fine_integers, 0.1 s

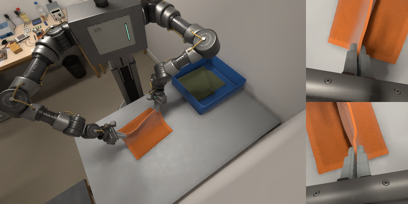R 526 -140 157, 5 59 -81, 96 20 20, 3. L 443 98 158, 33 -25 -91, -89 -39 -22, 3. Camera 897 -15 996, -52 11 -85, 35 93 -9
52550,-14021,15674,-16459,-21454,-7378,280,44277,9810,15848,25138,-17192,6654,298

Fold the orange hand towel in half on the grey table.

50861,-14627,13948,-16624,-21443,-7729,0,42630,9282,14122,25334,-17288,7070,0
